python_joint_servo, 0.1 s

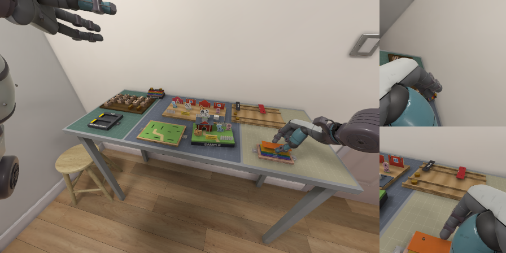R joints 106 77 -78 122 62 -49 69, 699 -288 45, 6 41 -91, 99 -13 1, 17, tips 22 31 153, 23 84 155, 8 55 87. L joints 87 48 -2 136 48 -104 133, 657 299 446, 76 -62 -21, -54 -77 33, 119, tips 21 14 152, 30 -130 154, 6 -130 154. Torso joints 331. Base. Camera 250 12 453, 78 11 -62, 14 -99 0
right.servo_j([1.850, 1.335, -1.357, 2.126, 1.082, -0.856, 1.210])
right.gripper.move(0.017)
right.move_thumb(0.022, 0.031, 0.153)
right.move_index(0.023, 0.084, 0.155)
right.move_middle(0.008, 0.055, 0.087)
left.servo_j([1.517, 0.834, -0.029, 2.367, 0.844, -1.823, 2.314])
left.gripper.move(0.119)
left.move_thumb(0.021, 0.014, 0.152)
left.move_index(0.030, -0.130, 0.154)
left.move_middle(0.006, -0.130, 0.154)
torso.move(0.331)
base.move(0.000, 0.000, 0.000)

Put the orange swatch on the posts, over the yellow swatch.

right.servo_j([1.843, 1.335, -1.358, 2.125, 1.073, -0.850, 1.214])
right.gripper.move(0.015)
right.move_thumb(0.022, 0.033, 0.152)
right.move_index(0.023, 0.082, 0.154)
